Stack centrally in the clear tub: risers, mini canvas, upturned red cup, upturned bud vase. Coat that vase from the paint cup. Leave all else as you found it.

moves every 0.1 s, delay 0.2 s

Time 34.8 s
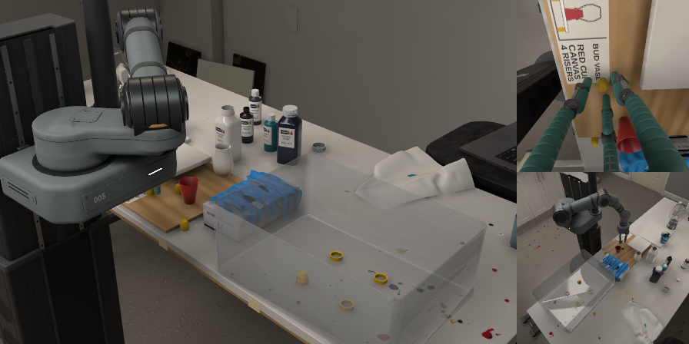C528 R424711634500600500512500599040e433596594

hold
hold
hold
hold
hold
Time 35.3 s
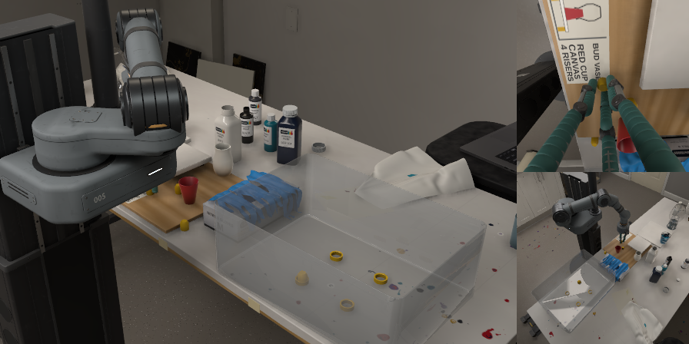C528 R424711634500600500512500599021e433596594

R500500500500500500491
hold
hold
hold
hold
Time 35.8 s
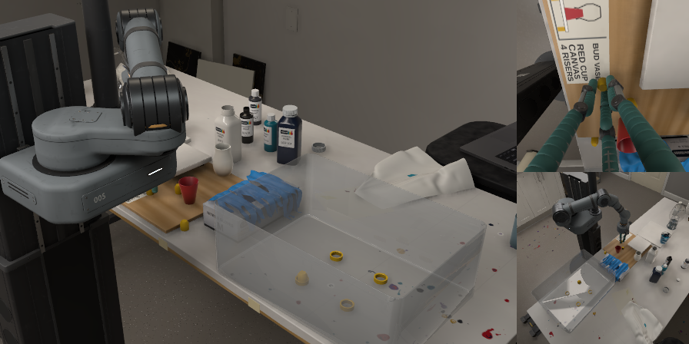C528 R424711634500600500512500599020e433596594

R500493500
R502485500
R509477502503496499500
R519472502505492498500
R528467500507489496500
R535465497508487495500
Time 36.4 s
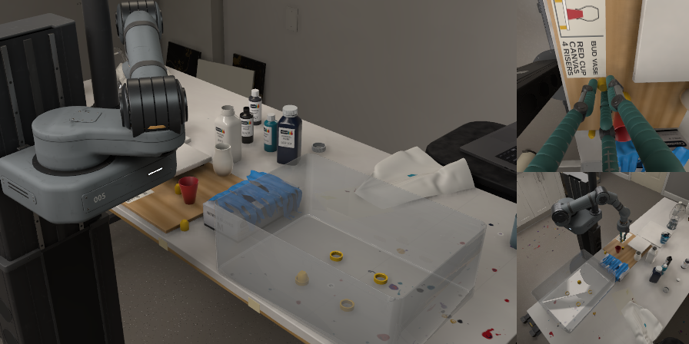C528 R426704634501600503508497600020e434591592

R538464494507486494500
R538465491505487494500
R538466488503488494500
R538467487502489493500
R539468485501490493500
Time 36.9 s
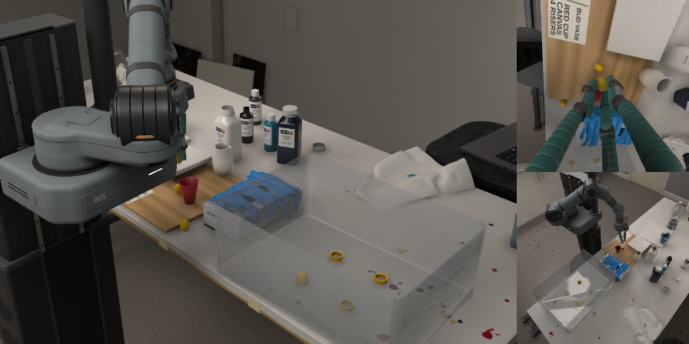C528 R445685631508598517483484597020e441574577

R540469483500490493500
R540471481499490493500
R540473480498490493500
R541475479497491493500
R542478477497491494500
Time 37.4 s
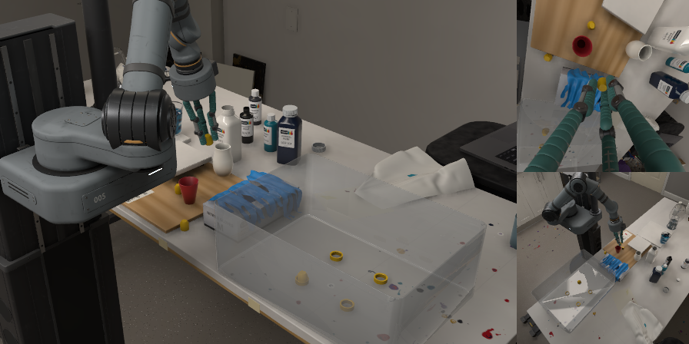C528 R466668621517596521462486592020e449561563

R543481475496490494500
R543485474495490495500
R544489473494490495500
R544494472494490495500
R543500470494490496500
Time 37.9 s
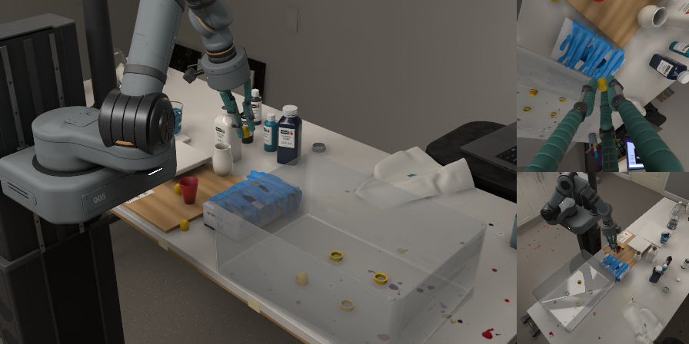C528 R489657608523596518445497583020e456553551

R542505469494490497500
R541512469494490498500
R539517470494491499500
R536523470494491501500
R534528471494491502500
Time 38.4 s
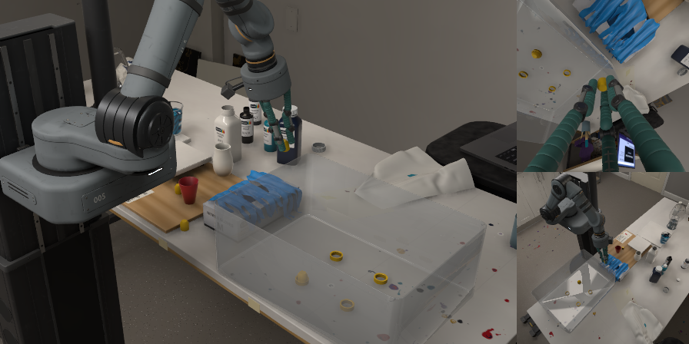C528 R511660591524596512431509571020e467553544

R531533473495491504500
R528536475495492505500
R525539476495492505500
R522541477496492505500
R520542478497493506500
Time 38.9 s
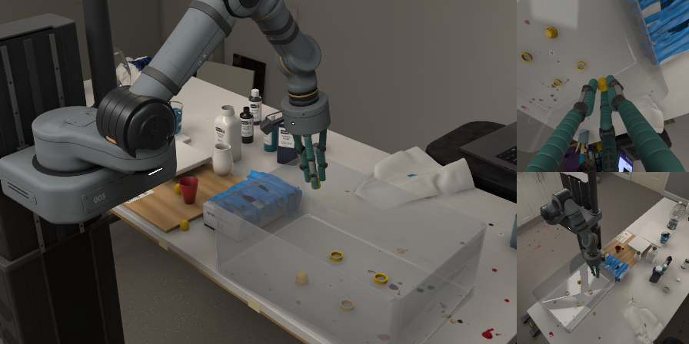C528 R528677576515599505419509558020e483563544

R518543479497494506500
R515540482498494505500
R512535486499495505500
R509526489499497503500
R506517493499498502500
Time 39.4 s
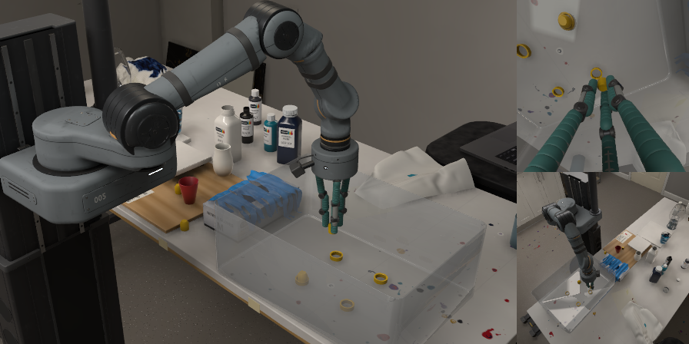C528 R538700565503600501412502548020e501581544

R503508497
R501502499
hold
hold
hold
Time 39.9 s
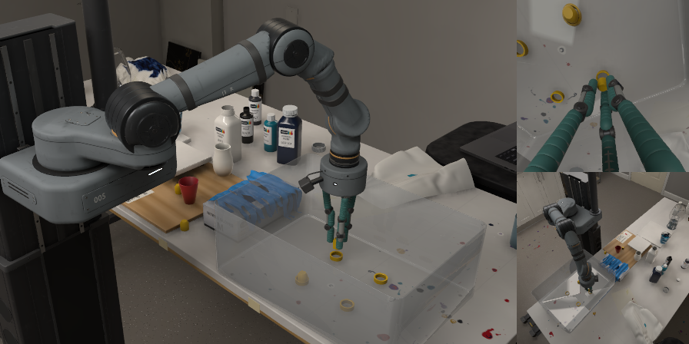C528 R540706562500600500411500545020e506589544

R500500500
R500502500
R500507499
R500510499
R499510500
R499508500
R500507500
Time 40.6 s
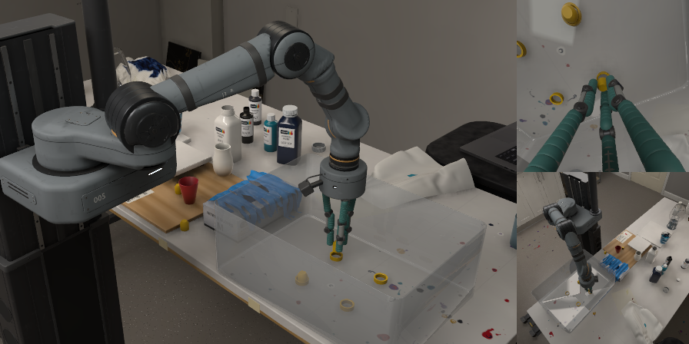C528 R540708562500600500411500545020e507591544

R500507500
R500507500
R500506500500499500520
hold
hold
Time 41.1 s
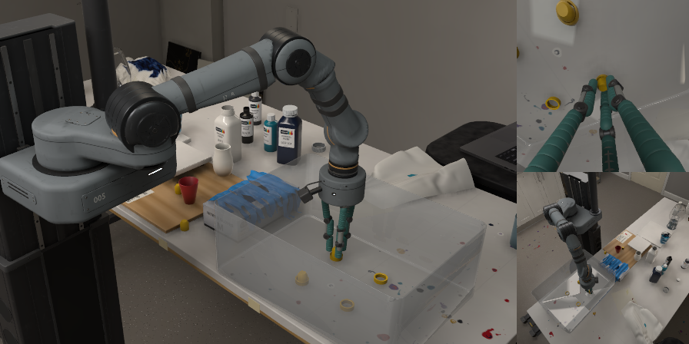C528 R540712562500600500411500545020e507594544

hold
hold
hold
hold
hold
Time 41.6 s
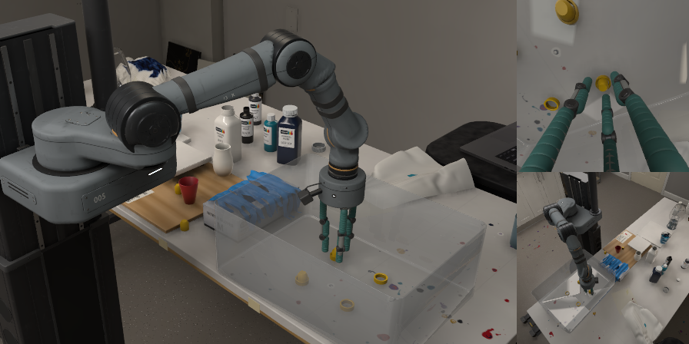C528 R540713562500600500410500545040e507594545

R500493500
R500484500
R498473502500498498500
R497465506500496495500
R495457510501493492500e475464496
R492453513502490491500
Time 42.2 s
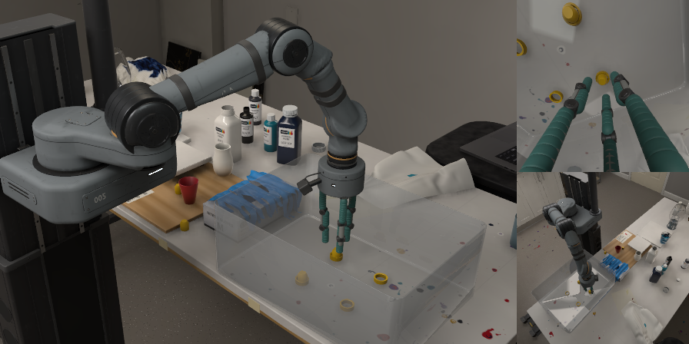C528 R540705563502600500410502543040e505589544

R489451514502489490500
R487452517501488489500
R484455520501487489500
R481457522500486490500
R477461524500485492500
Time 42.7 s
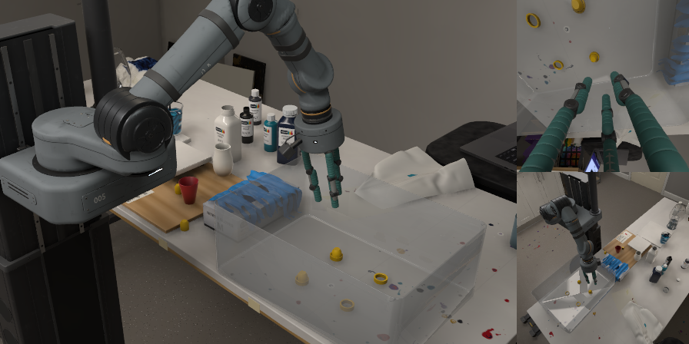C528 R534679571522598505405520525040e489568541

R474465527499484493500
R470472529498484495500
R466477531498483497500
R463485532498482498500
R461492533498482499500
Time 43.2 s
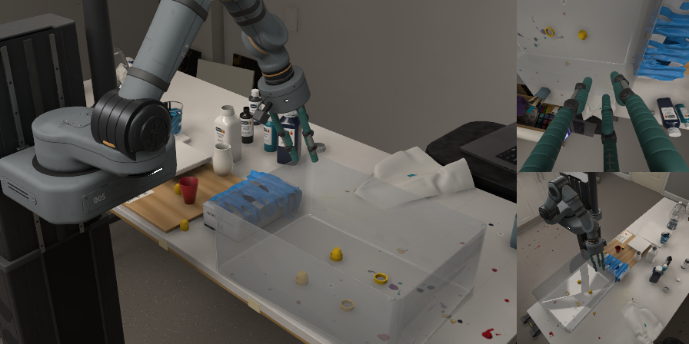C528 R520660585533594512406533497040e470554541

R460499533497482500500
R460504533497482500500
R459509532498482500500
R459513530498483501500
R459518529497483501500
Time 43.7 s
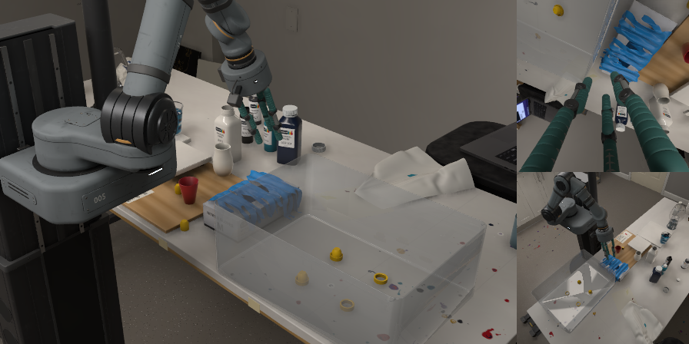C528 R499658603530594518413534464040e461551547

R460521529497483502500
R461524527497483502500
R462525525496483502500
R462527523495483502500
R464529523495483503500
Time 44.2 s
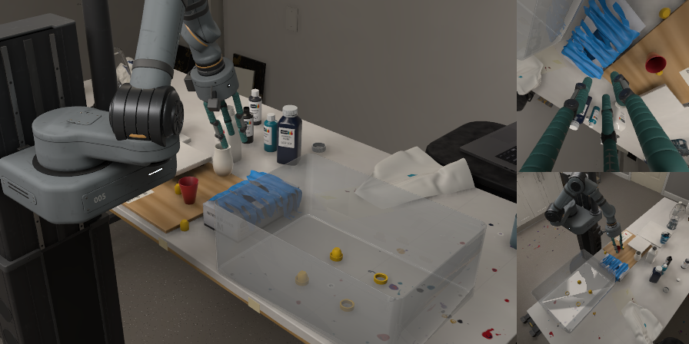C528 R478669618521595521428530437040e456556562

R465531522495483503500e490522532
R465532519495484503500e489524533
R465533516494487504500
R466535516493490505500
R470534512492495505500
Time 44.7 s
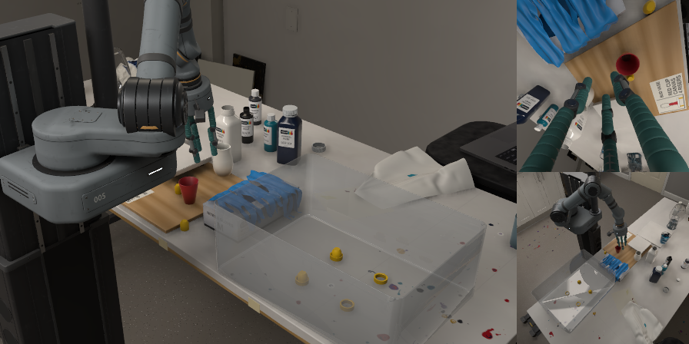C528 R459685630511598515450519415040e450566581

R474530508492498505500
R481522503493500505500
R488515500495500504500
R495508500
hold
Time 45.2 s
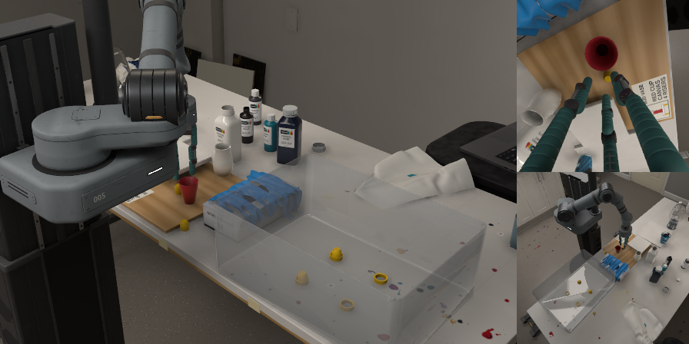C528 R445701635501600501455501411040e446579599

hold
R500500500500500500500
R500500500
hold
R500500499
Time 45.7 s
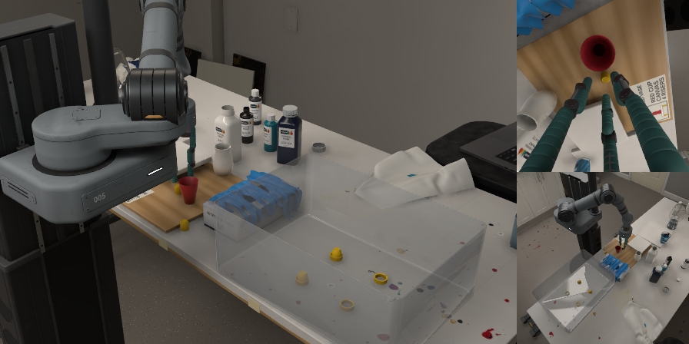C528 R444702635500600500455500411040e446581601

R499504499
R498510499
R497515499
R498518498
R499516498
R499512499
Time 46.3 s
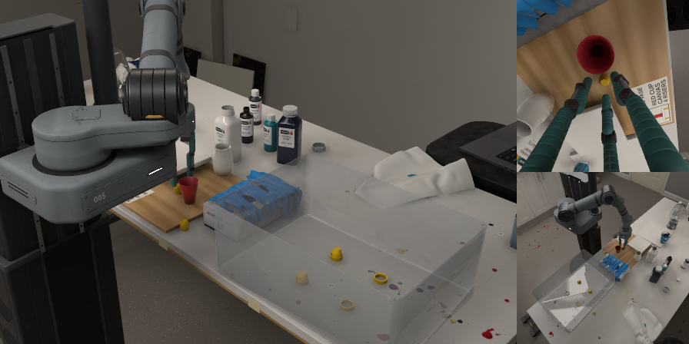C528 R444705635500600500455500410040e445584602

R500506500
R500502500
hold
R500500500500500500474
hold
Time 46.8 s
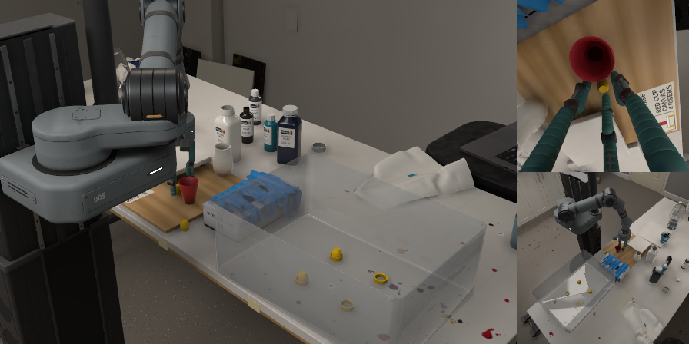C528 R443711634500600500455500411040e445588603

hold
hold
hold
hold
hold
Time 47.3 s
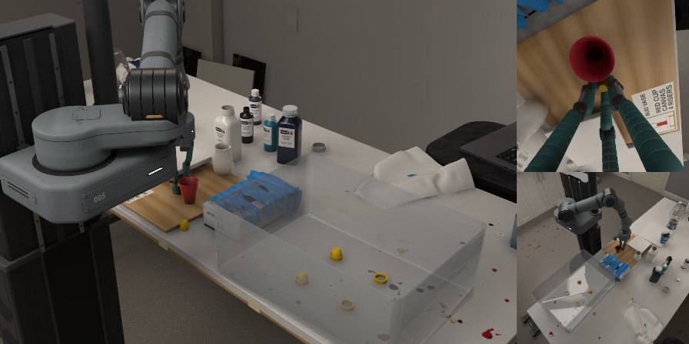C528 R443711634500600500455500411021e445588604

R500500500500500500491
hold
hold
hold
hold
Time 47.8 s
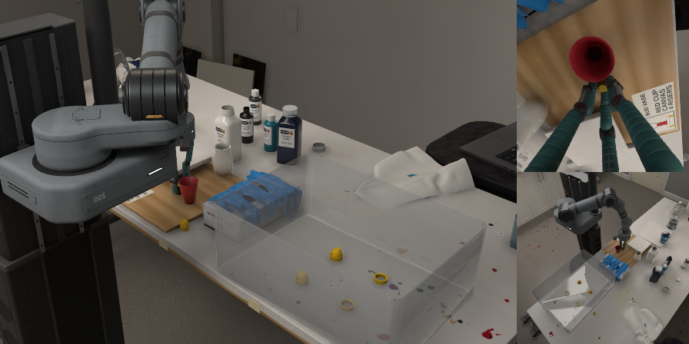C528 R443711634500600500455500411020e445588604

R500493500
R501484500
R507473498502500499500
R513466496504500498500
R521460492506500497500
R527458489506500496500
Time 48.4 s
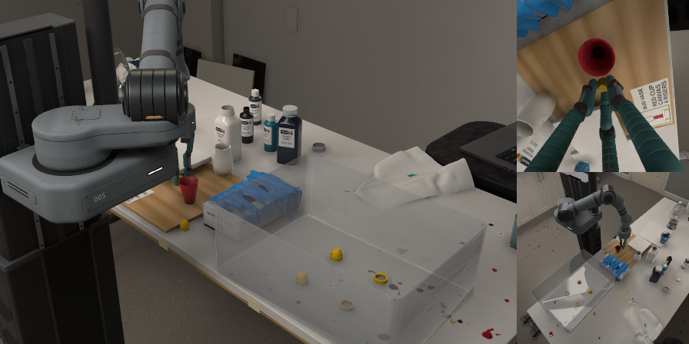C528 R445703634501600503455503411020e445583601

R531458486506501495500
R533461484506502494500
R535464482505503494500
R537466480504505495500
R538468478503507495500
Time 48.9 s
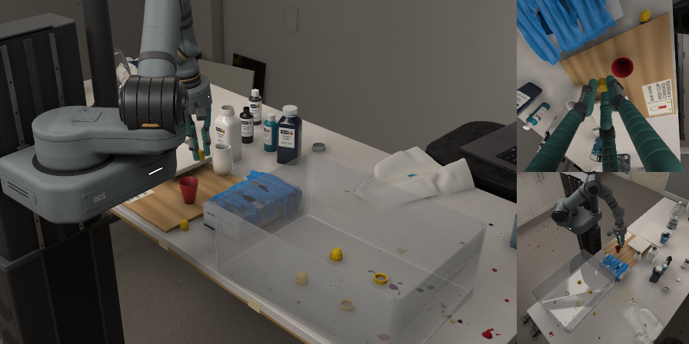C528 R460681626510598515455518413020e451564581

R539471477503508496500
R539474476503508496500
R541476474502509496500
R542478472501510496500
R542481471501510497500
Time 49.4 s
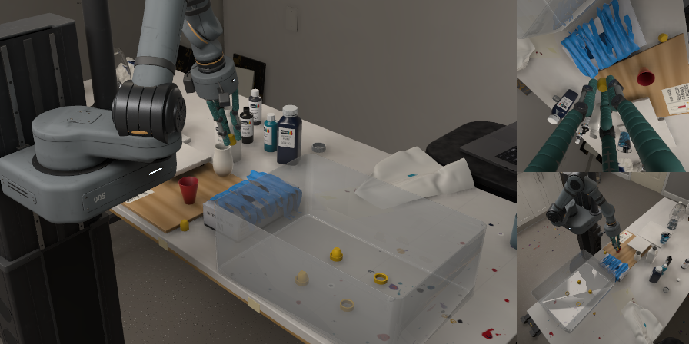C528 R481665614520596519446527421020e457553562

R542484470500509497500
R542487469500509498500
R543491468500510498500
R543493468499510498500
R543497467499509499500
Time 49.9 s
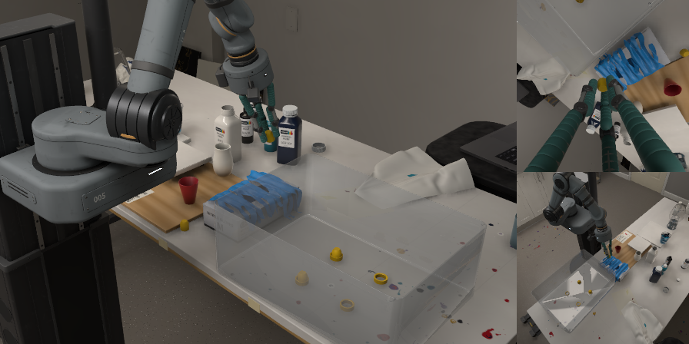C528 R503656597527595517434531432020e462548547

R543501466499510499500
R542505466499510499500
R541509466500510500500
R540514466500509501500
R538518466499509502500
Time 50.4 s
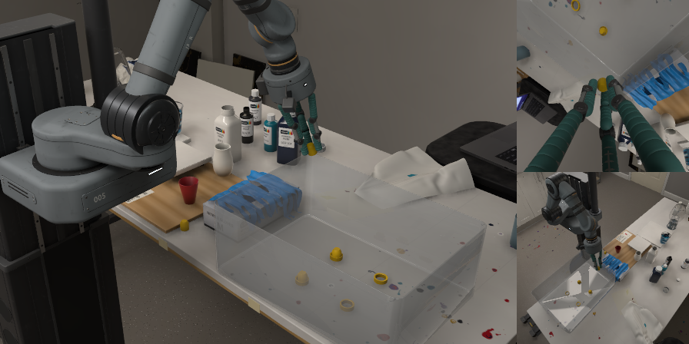C528 R526656578530595510423530444020e471549539

R536523468499509503500
R534527469499509505500
R531531470499509506500
R528535472499509506500
R525539474500509506500
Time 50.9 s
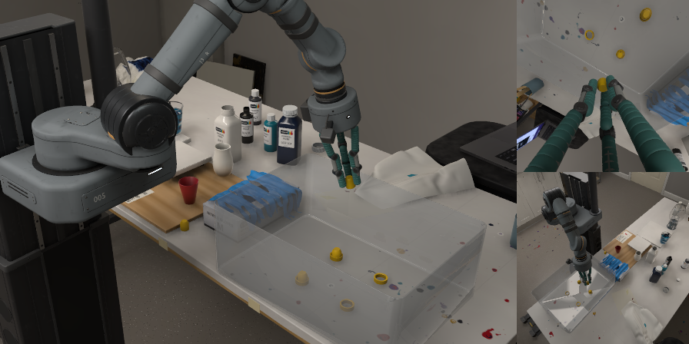C528 R545668560524597504412523458020e487558535

R522541475500508507500
R519544477499507508500
R516546480499506508500
R513543483500505507500
R510538486500504505500
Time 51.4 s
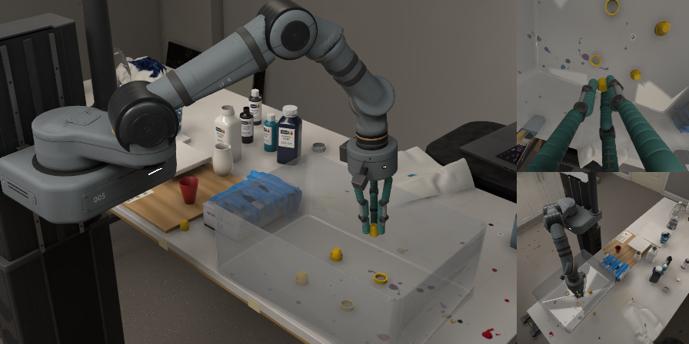C528 R557690546509600501404509472020e506577532

R507528490499502504500
R505519494499501502500
R503509498500501501500
hold
hold
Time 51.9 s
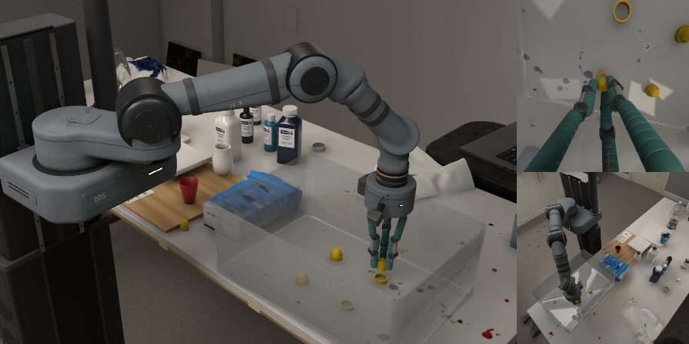C528 R562706541500600500403500477020e516597531

hold
R500500500
hold
R500502499
R501506500
R501509500
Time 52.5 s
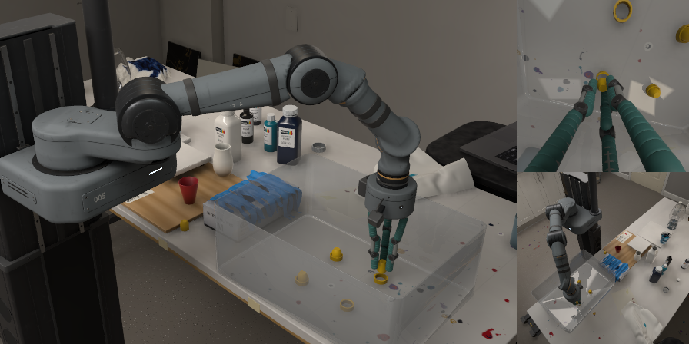C528 R562706540500600500403500477020e516598531

R500509501
R500508500
R500507500
R500507500
R500507500
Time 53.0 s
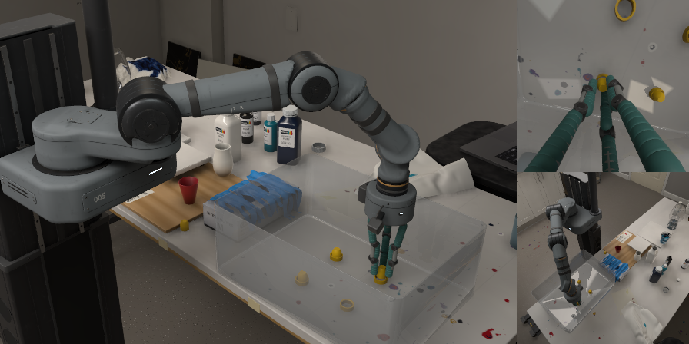C528 R562711540500600500403500477020e517601531

R500505499500500500520
hold
R500500500
hold
hold
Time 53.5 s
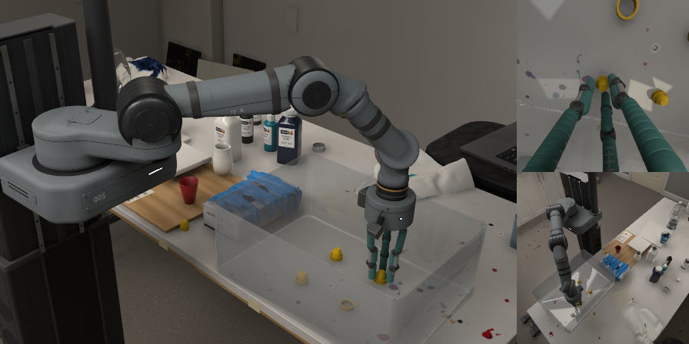C528 R562713540500600500403500477032e517603531

hold
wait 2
R500493500
R501484500500499500500
R502472504500496499500
R502463508500492498500
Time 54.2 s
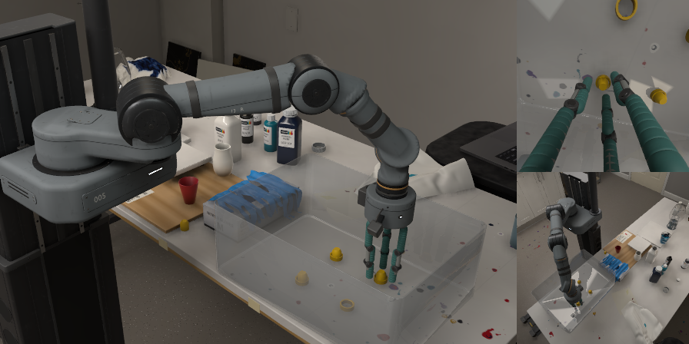C528 R562711540500600500403500477040e517602531

R500457514499487497500
R497456518499483497500
R491458523500482497500
R484460524500482497500
R476463526499482497500
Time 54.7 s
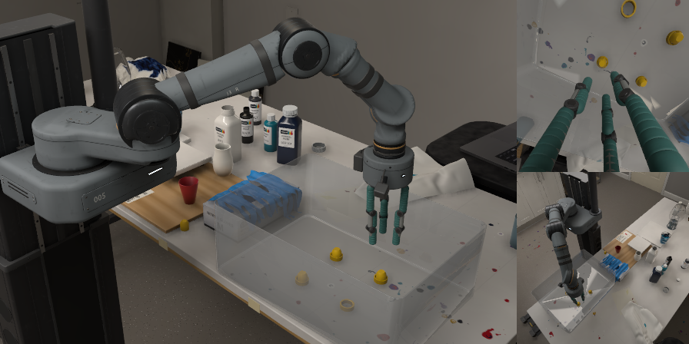C528 R562690547505600500410505456040e512586533

R469466527499482497500
R464470528499482497500
R461474526499483498500
R459478526500484499500
R457482526500484499500
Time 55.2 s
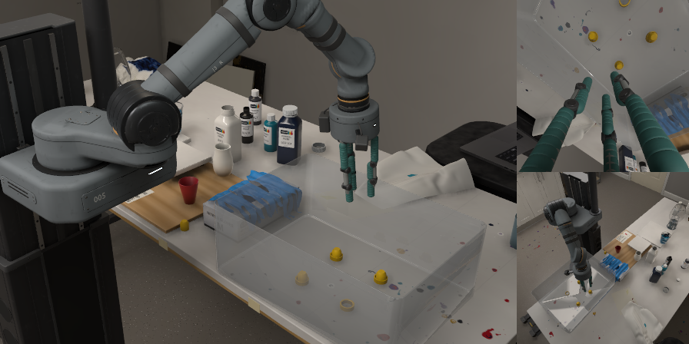C528 R546671562512599502430510429040e497566538

R455486526499484499500e468483505
R453489526499484499500
R451491524499485499500
R451494523500485500500
R451499523500485500500
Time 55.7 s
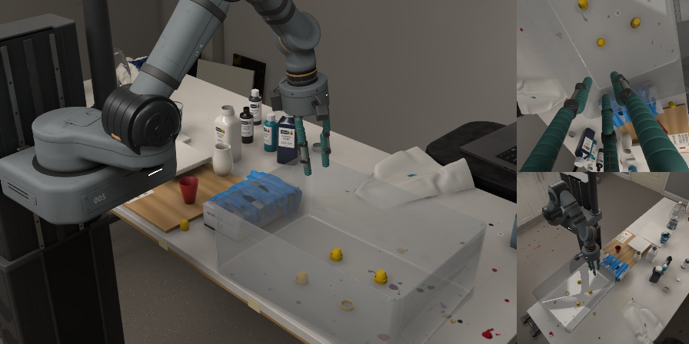C528 R522663576515599504455511412040e480555541

R450502522499485500500
R449505521499485500500
R449509520499484501500
R450513518499484501500
R451517515500484501500
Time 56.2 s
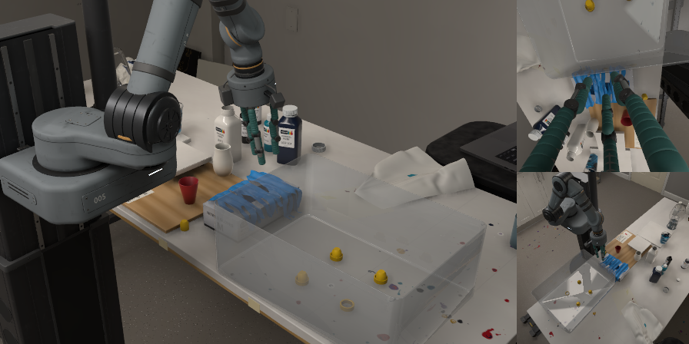C528 R498663587516598507479510403040e466550546

R452522513500484501500
R454527511499484501500
R457533508498484502500
R460537505497484503500
R465542501496484504500
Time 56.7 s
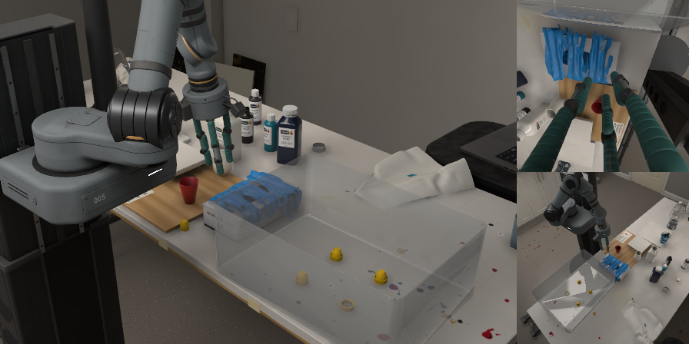C528 R470675596513599510511508401040e456553556

R470544498495486505500
R477543496495489506500
R483539494495492505500
R488529495496495504500
R492519496498497502500
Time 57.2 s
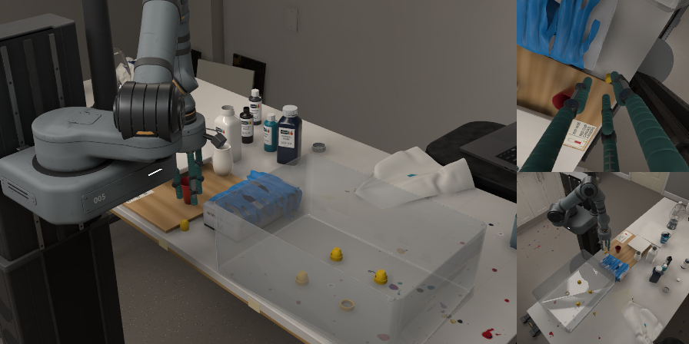C528 R454698596503600503535502407040e451566576

R496510498499498501500
hold
hold
hold
R500505500
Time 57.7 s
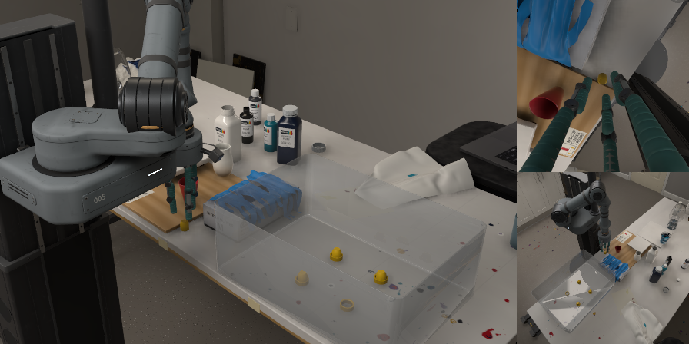C528 R451705595500600500540500408040e451574587

R499510500
R499514500
R499516500
R499515500
R500512500
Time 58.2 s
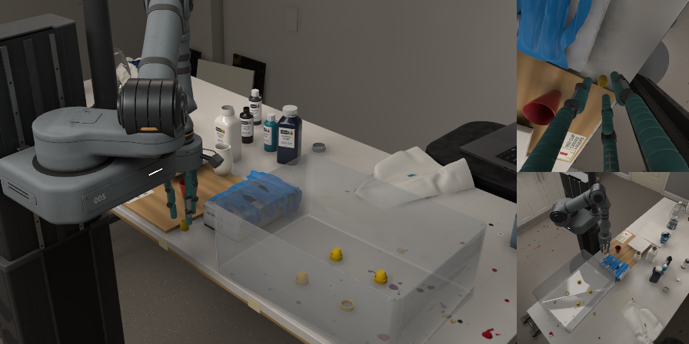C528 R451710595500600500540500408040e450577587

R500507500
hold
hold
R500500501500500500474
hold
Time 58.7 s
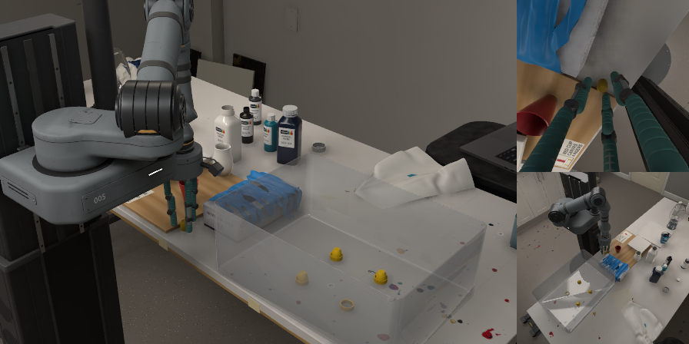C528 R450714595500600500540500408040e450583587

R500500500
hold
hold
hold
hold
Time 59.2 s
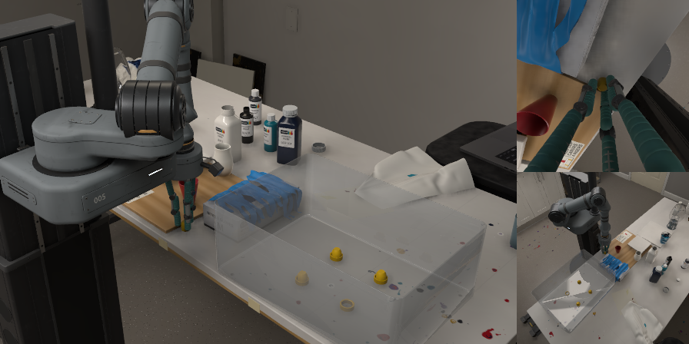C528 R450714595500600500540500408021e450583587

R500500500500500500491
hold
hold
hold
hold
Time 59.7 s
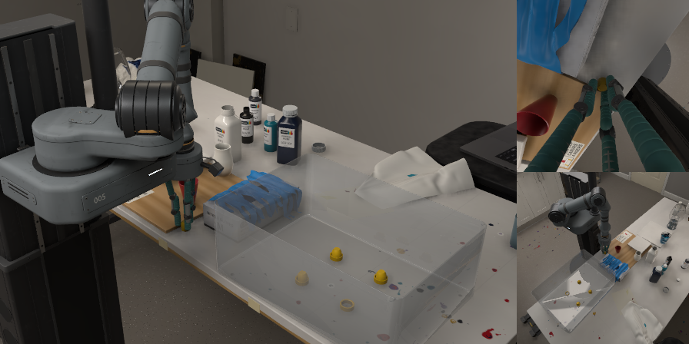C528 R450714595500600500540500408020e450583587

R500492500
R501484501
R505474502501500499500
R509466502502501498500e502470473
R515458502504502497500
R520454501504502496500
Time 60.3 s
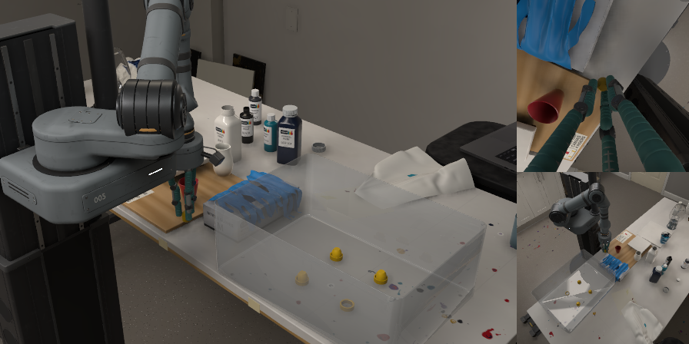C528 R452706596501600501540501408020e451576585

R525453500504505496500
R527454499504507495500
R530457495504509495500
R532459491503509495500
R536462487503510495500
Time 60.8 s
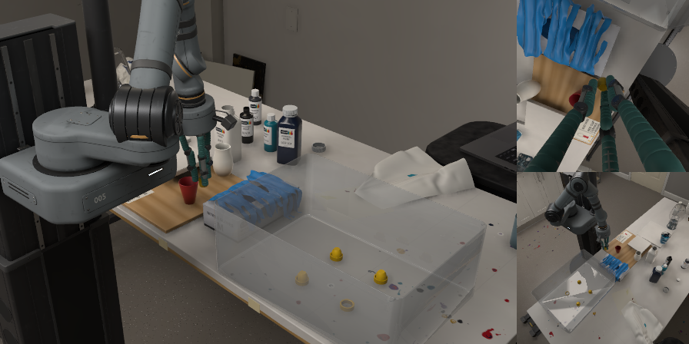C528 R464681595509599509532506405020e453558564

R538465484503510495500
R540470480502511495500
R541475476501511496500
R542481473500511496500
R543487471500511497500
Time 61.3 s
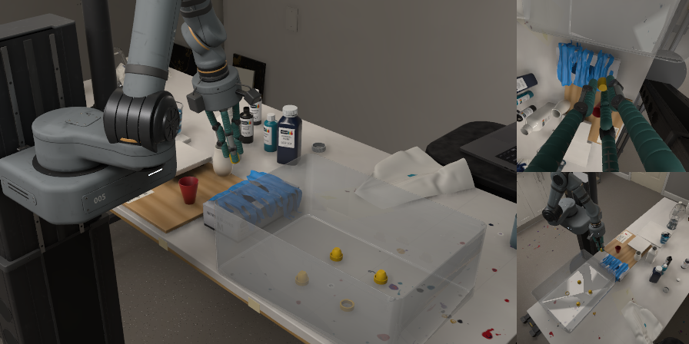C528 R483662586519597512514509401020e456546544

R542494468500511498500
R541500466500510499500
R540506465499510499500
R538511464499510499500
R535516464499510500500
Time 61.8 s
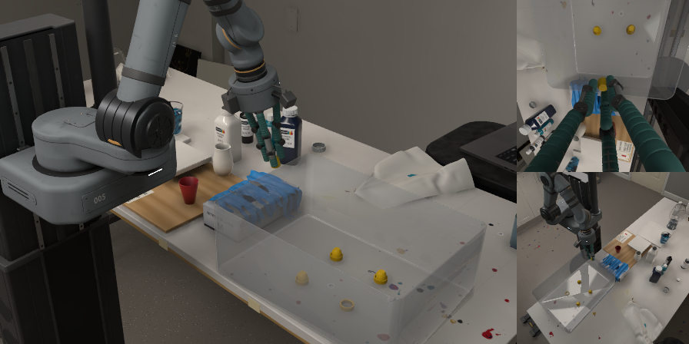C528 R505658569523597508495509401020e461545532

R533520463499509501500
R531524464499509502500
R528528465499508503500
R526531466499508504500
R524533467500508505500
